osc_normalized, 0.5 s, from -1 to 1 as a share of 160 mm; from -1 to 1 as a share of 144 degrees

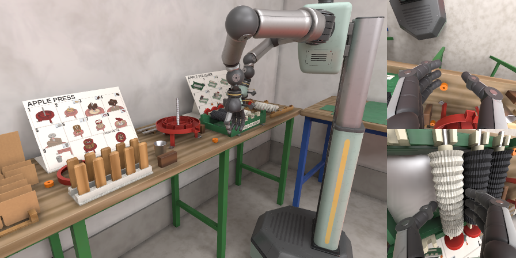R 450 -90 82, 14 40 -91, 30 85 42, 55, tips 0 -38 145, 23 35 146, 0 35 146, -23 35 146. L 355 283 103, 0 0 -100, 23 97 0, 40, tips 0 30 145, 23 -28 146, 0 -28 147, -23 -28 146. Base. Camera 41 1343 499, 41 -85 -34, -90 -43 -1

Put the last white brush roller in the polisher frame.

[-0.007, 0.001, 0.008, 0.000, 0.000, 0.000, 0.09, 0.000, 0.000, 0.000, 0.000, 0.007, 0.000, 0.000, 0.007, 0.000, 0.000, 0.007, 0.000, 0.000, 0.000, 0.000, 0.000, 0.000, 0.000, 0.36, 0.000, 0.000, 0.000, 0.000, 0.000, 0.000, 0.000, 0.000, 0.000, 0.000, 0.000, 0.000, 0.000, 0.000, 0.000]
